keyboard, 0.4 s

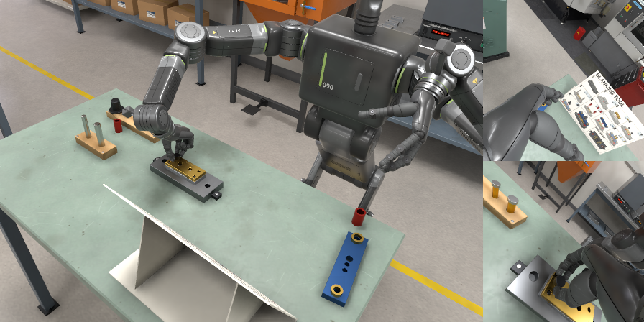R -169 747 938, 0 100 0, 49 0 87, 18, tips 15 30 125, 24 62 125, 6 63 125, -10 40 66, -21 39 60. L 291 447 635, -88 47 -4, -25 -40 88, 96, tips 15 12 123, 21 -106 124, 4 -106 125, -13 -107 122, -28 -104 102. Base. Camera 816, 3 63 77, 100 -5 0

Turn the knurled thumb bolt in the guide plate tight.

R> a1 r1 e17 x17 thumb 1 15 -5 index -1 -7 -3 middle 0 -6 -2 ring 0 0 -3 little 1 0 -3
